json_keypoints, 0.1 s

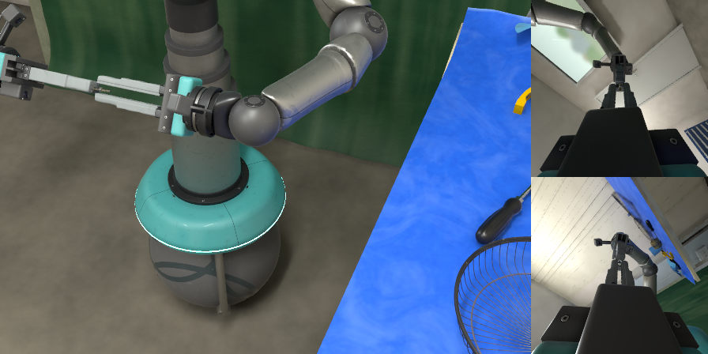R 419 43 209, 0 100 1, -75 0 -66, 6. L 418 74 210, 2 -100 0, 59 1 -81, 13. Camera 1119 605 823, -68 -28 -68, -36 93 -2
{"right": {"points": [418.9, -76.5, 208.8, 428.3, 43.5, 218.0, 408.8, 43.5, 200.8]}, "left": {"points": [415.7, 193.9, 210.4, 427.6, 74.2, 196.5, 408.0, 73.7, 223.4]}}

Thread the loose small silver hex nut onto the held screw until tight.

{"right": {"points": [418.9, -76.6, 208.9, 426.1, 43.3, 216.1, 411.1, 43.4, 202.9]}, "left": {"points": [416.0, 194.4, 210.9, 428.0, 74.7, 196.9, 408.4, 74.2, 223.9]}}
